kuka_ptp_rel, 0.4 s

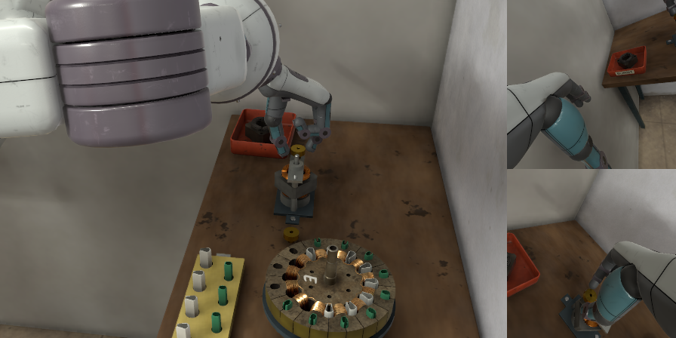R joints 125 33 -114 95 -123 64 -94, 846 -109 103, 0 -1 -100, 98 -21 0, 17, tips 22 32 153, 23 84 155, 9 54 93. L joints 48 9 5 128 11 -114 2, 642 263 138, 0 0 -100, -100 0 0, 119, tips 21 14 152, 30 -130 154, 6 -130 154. Torso joints 457. Base. Camera 377 -863 652, 37 74 -56, 89 -45 0

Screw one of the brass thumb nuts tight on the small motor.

R: PTP_REL {A1 -0.01, A2 1.06, A3 0.09, A4 0.07, A5 0.83, A6 -3.40, A7 -5.46}
R: GRIP(15.9)
L: PTP_REL {A1 0.02, A2 -0.03, A3 -0.12, A4 0.13, A5 -0.10, A6 -0.10, A7 0.06}
